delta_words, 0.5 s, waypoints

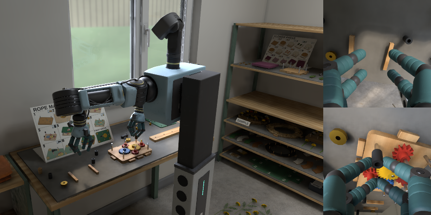R -130 736 1537, -16 94 -29, 85 -2 -52, 11, tips 18 -13 130, 19 14 131, -19 6 127, -19 -5 127. L -366 693 1253, 0 100 0, 61 0 80, 33, tips 19 25 131, 19 -25 131, -19 -25 131, -19 25 131. Base. Camera 820, 1 34 94, 100 -4 0

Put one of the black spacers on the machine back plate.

R down 13 tipaway 0 close 11t500517492i500474486m500485491r500516491 L right 0 tipaway 0 open 1t500500500i500500500m500500500r500500500 B500500500
